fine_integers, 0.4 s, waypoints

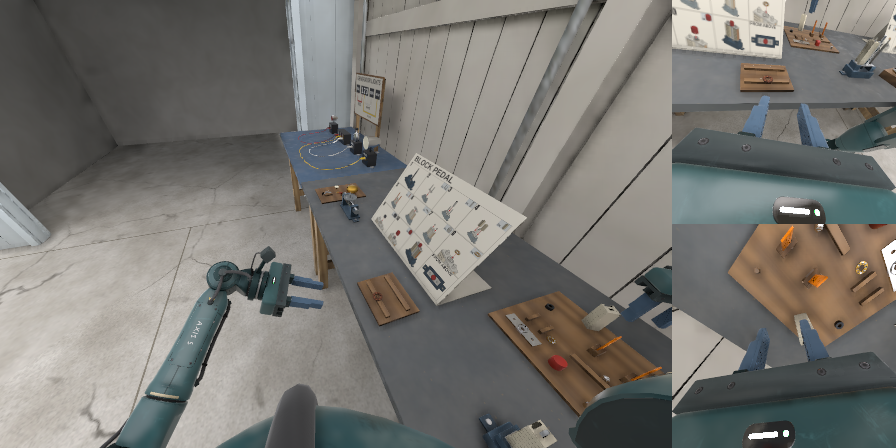R 277 -698 103, 0 1 -100, 40 92 1, 44. L 439 -15 95, -8 -94 -34, -99 10 -2, 40. Base. Camera 115 -12 548, 79 -11 -60, -14 -99 0
27681,-69800,10345,6426,30730,155,4365,43933,-1484,9505,13632,-15294,9870,4017,0,0,0

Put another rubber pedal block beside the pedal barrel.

31059,-68070,10288,6105,30853,14,4365,43947,-1478,9475,13632,-15293,9867,4017,-17,-3,0
